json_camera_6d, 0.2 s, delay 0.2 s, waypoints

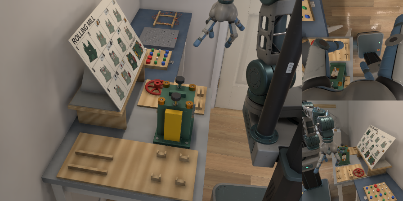R 278 -250 1273, 0 77 63, 55 53 -64, 72, tips 0 -46 157, 124 0 138, 0 46 157, -124 0 138. Base. Camera 849, 0 -77 -63
{"arm": {"position": [0.278, -0.250, 1.273], "rotation": [0.836, -0.347, 0.426, 0.549, 0.531, -0.645], "gripper": 0.072, "thumb": [0.000, -0.046, 0.157], "index": [0.124, 0.000, 0.138], "middle": [0.000, 0.046, 0.157], "ring": [-0.124, 0.000, 0.138]}, "base": [0.000, 0.000, 0.000]}

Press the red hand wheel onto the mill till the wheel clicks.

{"arm": {"position": [0.278, -0.250, 1.273], "rotation": [0.840, -0.343, 0.420, 0.542, 0.534, -0.649], "gripper": 0.073, "thumb": [0.000, -0.046, 0.157], "index": [0.124, 0.000, 0.138], "middle": [0.000, 0.046, 0.157], "ring": [-0.124, 0.000, 0.138]}, "base": [0.037, 0.004, 0.241]}
